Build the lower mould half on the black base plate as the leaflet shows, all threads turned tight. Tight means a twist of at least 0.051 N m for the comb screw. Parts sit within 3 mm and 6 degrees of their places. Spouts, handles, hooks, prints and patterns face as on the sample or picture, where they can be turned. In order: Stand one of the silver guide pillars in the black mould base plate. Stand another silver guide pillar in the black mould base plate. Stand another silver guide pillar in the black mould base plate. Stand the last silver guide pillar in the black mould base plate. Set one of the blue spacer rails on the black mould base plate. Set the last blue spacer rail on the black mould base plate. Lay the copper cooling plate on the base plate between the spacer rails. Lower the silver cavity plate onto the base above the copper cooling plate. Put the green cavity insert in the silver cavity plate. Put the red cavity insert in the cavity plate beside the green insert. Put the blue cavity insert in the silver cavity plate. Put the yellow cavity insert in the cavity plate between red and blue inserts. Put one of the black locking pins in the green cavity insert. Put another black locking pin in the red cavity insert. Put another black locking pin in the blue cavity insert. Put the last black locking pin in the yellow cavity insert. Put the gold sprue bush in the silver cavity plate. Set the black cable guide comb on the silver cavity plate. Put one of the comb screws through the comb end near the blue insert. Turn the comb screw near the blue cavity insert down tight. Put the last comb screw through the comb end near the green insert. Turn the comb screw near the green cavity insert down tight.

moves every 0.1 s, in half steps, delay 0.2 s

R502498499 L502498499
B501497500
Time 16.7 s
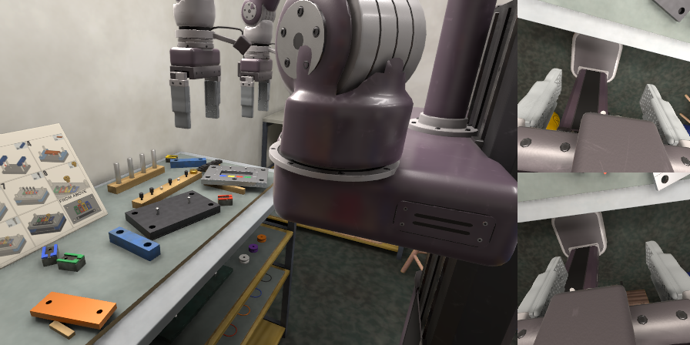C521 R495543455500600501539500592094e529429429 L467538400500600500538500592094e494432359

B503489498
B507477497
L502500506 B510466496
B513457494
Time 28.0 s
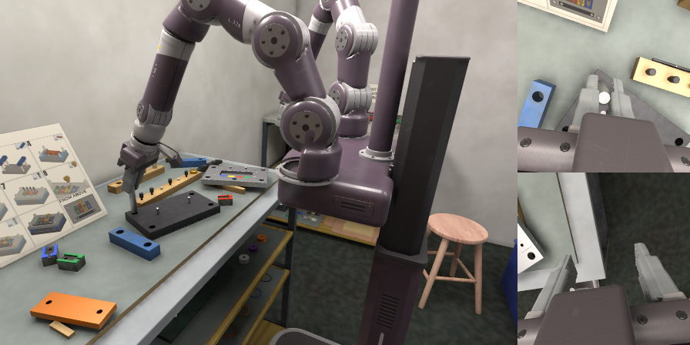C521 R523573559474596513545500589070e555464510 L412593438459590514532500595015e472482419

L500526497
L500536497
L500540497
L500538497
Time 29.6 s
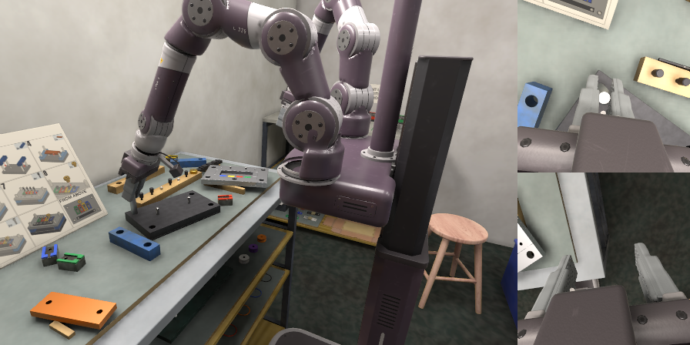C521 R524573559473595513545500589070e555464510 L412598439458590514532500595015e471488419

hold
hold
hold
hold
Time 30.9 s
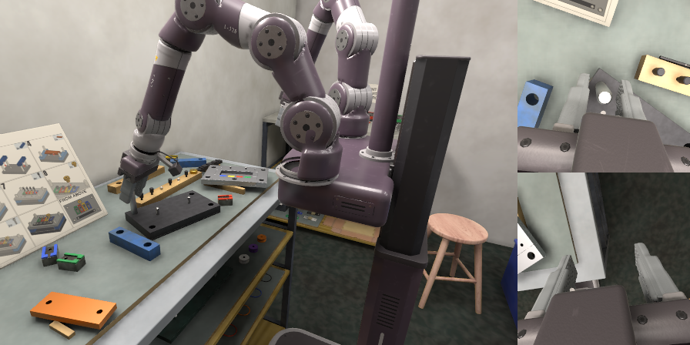C521 R523572559474596513545500589070e555464510 L413598438461591514532499595034e469486420

L501460501
L499456507
L496460513499500501500
L493456521500500500500
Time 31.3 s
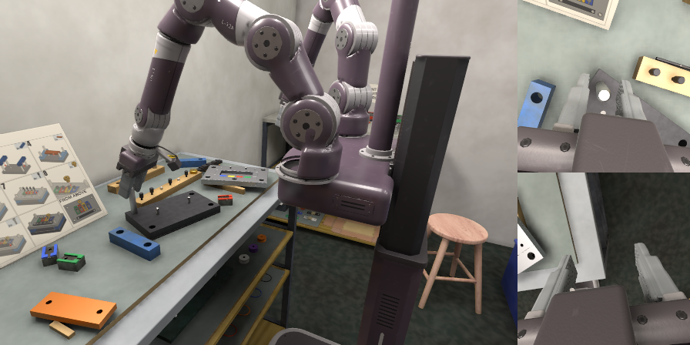C521 R523573559474596513545500589070e555464511 L412593438461591514532499595034e469481420

L486442548
L477434576501502499512
L470444595
L466462605501500501500
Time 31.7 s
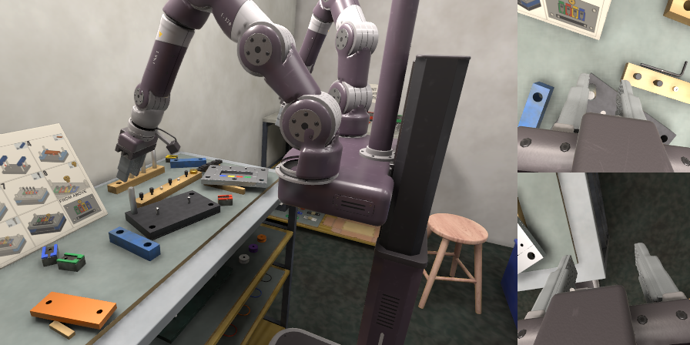C521 R523572559474596513545500589070e555464511 L410583445460591513532500595034e473476422

L463482610
L463500610501502501500
L464518609501502504500
L466536605
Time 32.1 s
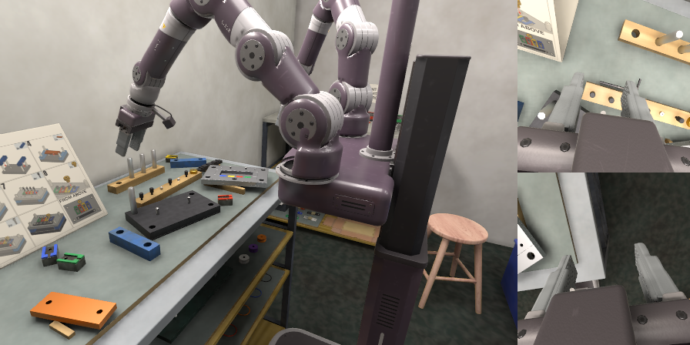C521 R523573559474596513545500589070e555464511 L403574467461591513532500595046e473480432

L469552593
L473560578
L481552555
L489536534
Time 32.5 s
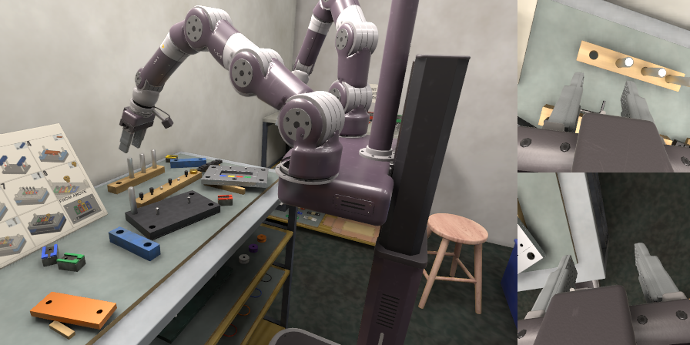C521 R523573559474596513545500589070e555464510 L395581490460591513533500595046e467497445

L493516513
hold
hold
hold
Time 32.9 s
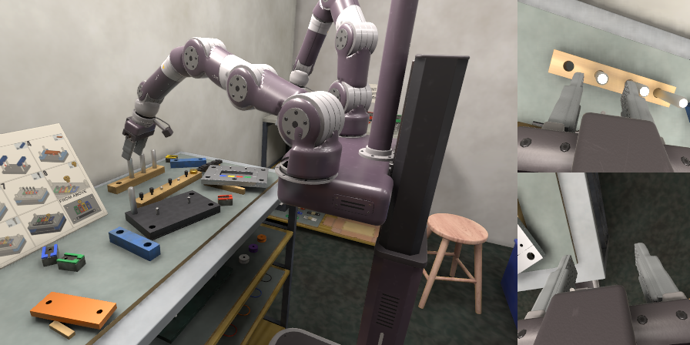C521 R523573559474596513545500589070e555464510 L392590499459590514533500595046e465510451

hold
L500502497
L492518500
L484534501500500500482
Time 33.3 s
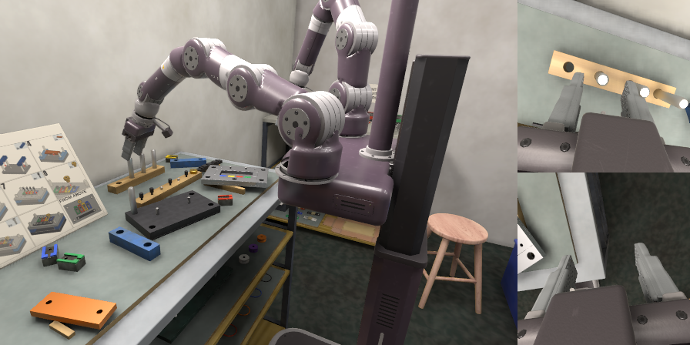C521 R523573559474596513545500589070e555464510 L391590499459590514533500594046e464510451

L484540501
L489534503
L494518500
hold
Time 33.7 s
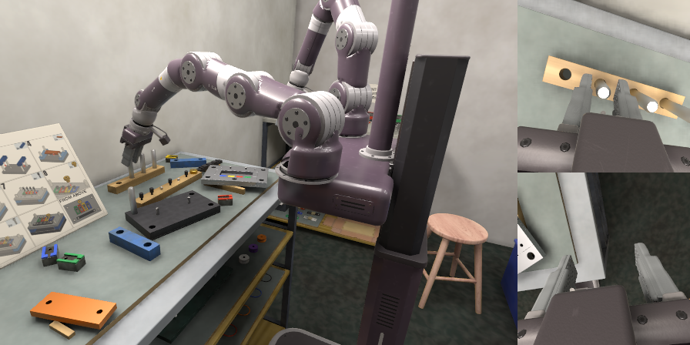C521 R523573559474596513545500589070e555464510 L388597500459590514533500594028e462518452

hold
L503496497501500501480
hold
hold
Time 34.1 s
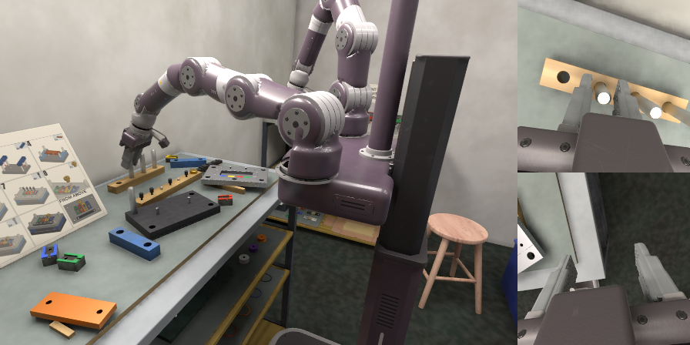C521 R524573559474596513545500589070e555464510 L388599500459590514533500594023e462520452

hold
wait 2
L500478497
L500458497500500500500
L501442499
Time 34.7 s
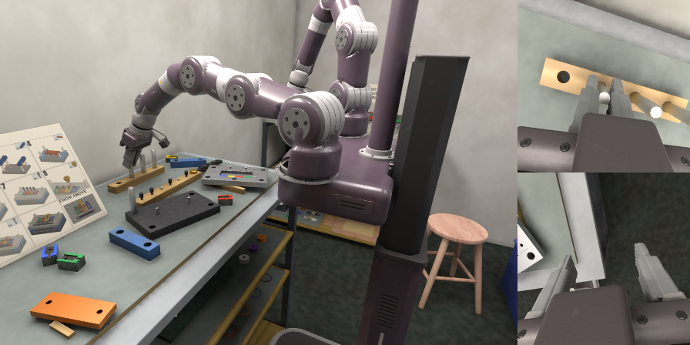C521 R523573559474596513545500589070e555464510 L388599500459590514533500594015e462520452

L504436493
L514448475500502500500
L524468451
L538484422500504500500
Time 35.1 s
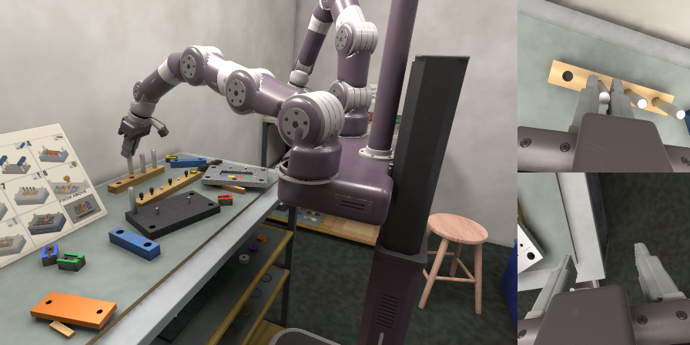C521 R523573559474596513545500589070e555464510 L388588500459590514533500594015e463513451

L551494401500506500500
L557498393499506499500
L558498391499506499500
L556500391499508499500
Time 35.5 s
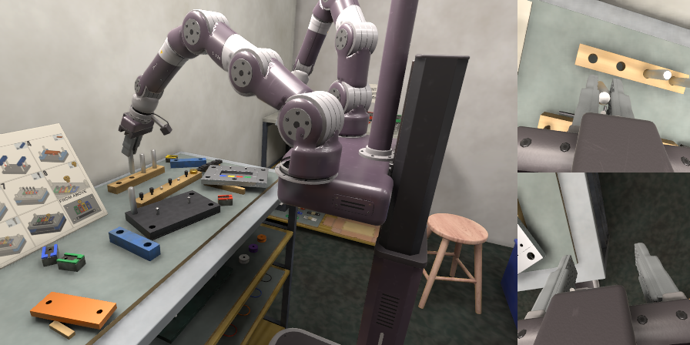C521 R523573559474596513545500589070e555464511 L396584485458589516536500593015e467493442

L554500396499506499500
L541500420499504499500
L527500448
L520502460499502499500
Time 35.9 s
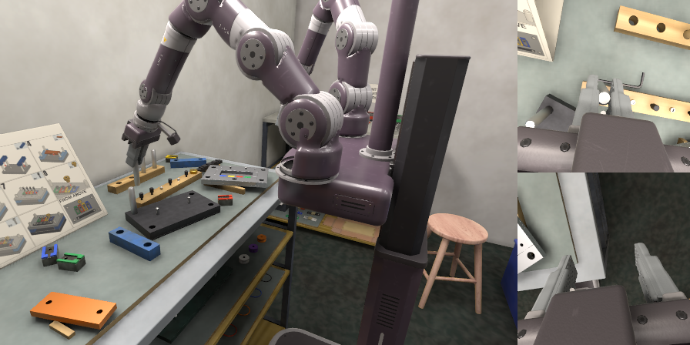C521 R523573559474596513545500589070e555464511 L408584462459589518541500591015e472480430

L517502463
L517500463500502500500
Re500498500 L520500460500504500500e513496476
L523502452
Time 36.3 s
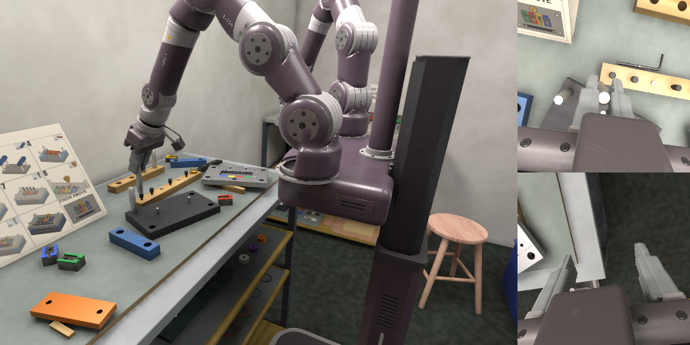C521 R523573559474596513545500589070e555464511 L413584453460590518542500591015e474476425

Re500504497 L526504446503504497500e534512458
L526504446
L531508444503506494500e496488467
L538512431500506497500
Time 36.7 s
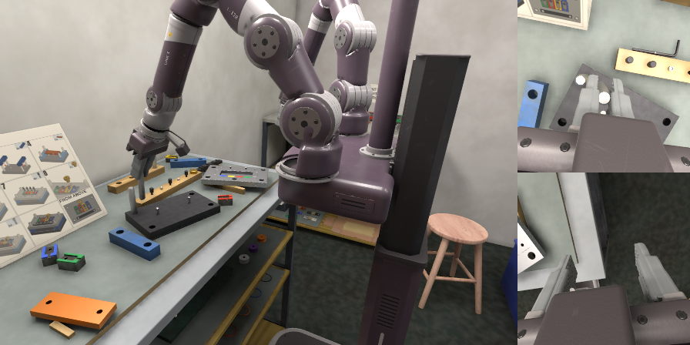C521 R523572559474596513545500590070e555463511 L418585443459589518544502590015e476475420

L544516417499506499500e504496453
L540514427
L530510448499502499500
L516506473
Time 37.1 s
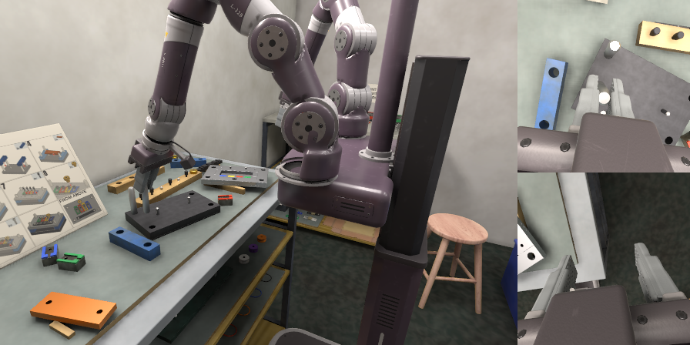C521 R523573559474596513545500589070e555464510 L426588428461590521548500588015e476473411

hold
L501498499499500501500
Le501498499
Le500500500
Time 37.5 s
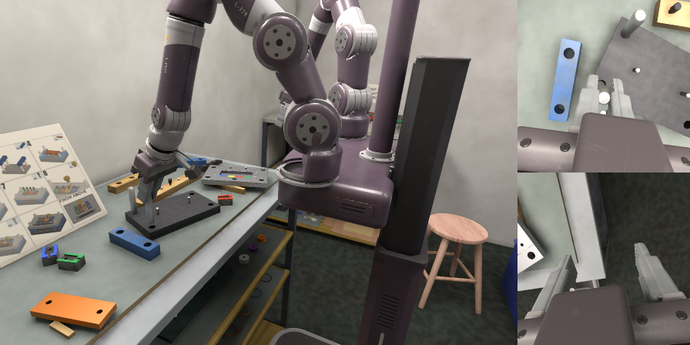C521 R523572559474596513545500589070e555464510 L430590421462590521549500587015e476473407

Le500500500
Le500500500
hold
hold
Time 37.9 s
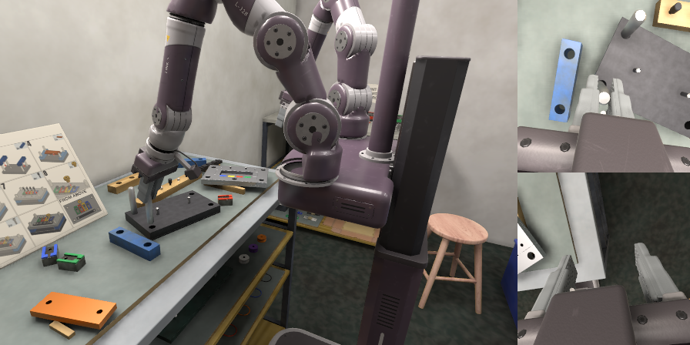C521 R523573559474596513545500589070e555464510 L430590421462590520549501587015e476473407

L504506501
L504514501501500501500
L501518501
L501518499
L501520499
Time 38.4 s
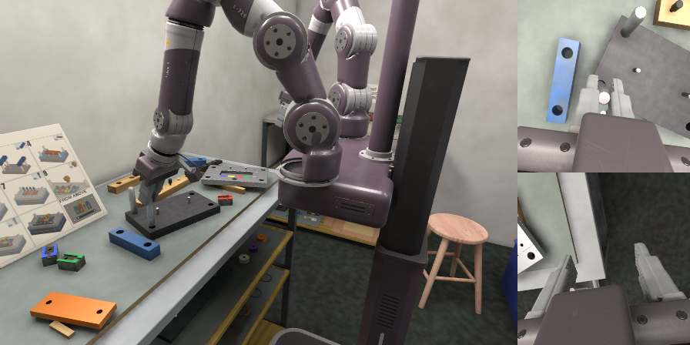C521 R523573559474596513545500589070e555464510 L430592422461590521549501587015e475474407

L500524497
L501532496
L500538497
L500544497
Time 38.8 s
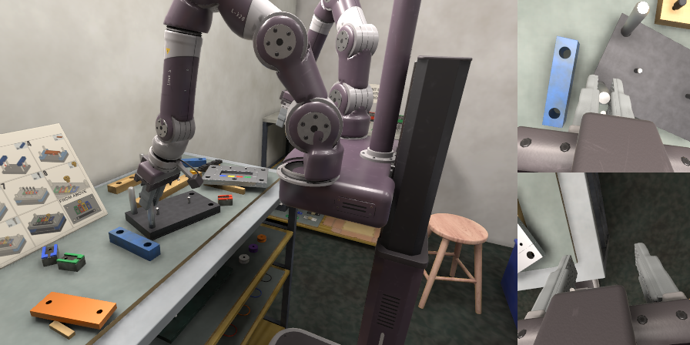C521 R524572559473595513545500589070e555464510 L430595422460589521549501587015e472477408

L500546497
L499538496
hold
hold
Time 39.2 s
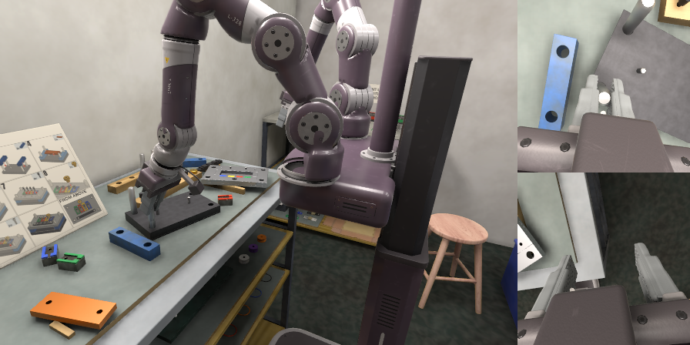C521 R524573559473595513545500589070e555464510 L430598422459589522549501587016e470480408

hold
L500530497
L500532497
hold
hold
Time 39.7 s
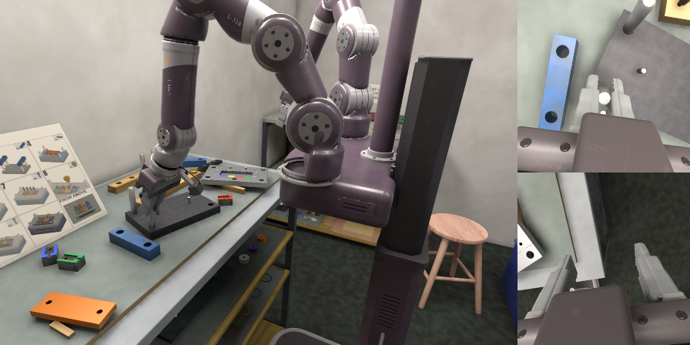C521 R524573559473595513545500589070e555464510 L430598422459589522549501587015e469481408

L500516497
L500504497497500494519
L500500497
hold
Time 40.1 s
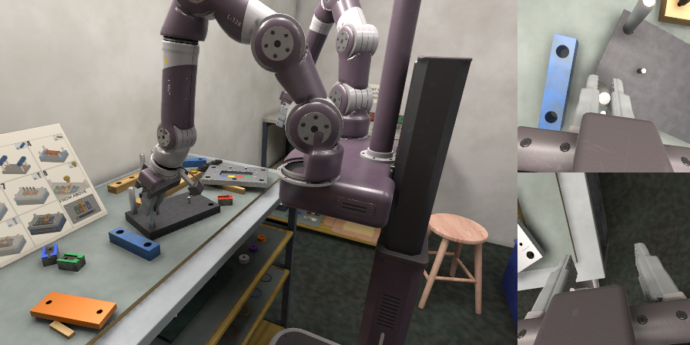C521 R524573559474596513545500589070e555464510 L430598422460589522549500587015e469480408

hold
hold
hold
hold
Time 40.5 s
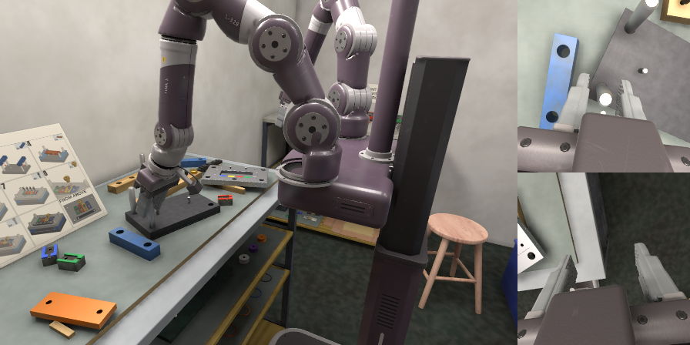C521 R523572559474596513545500589070e555464510 L430599422461590521549500587034e470480408

L501478499
L500458500
L491452506497500503500
L477456511493498504500
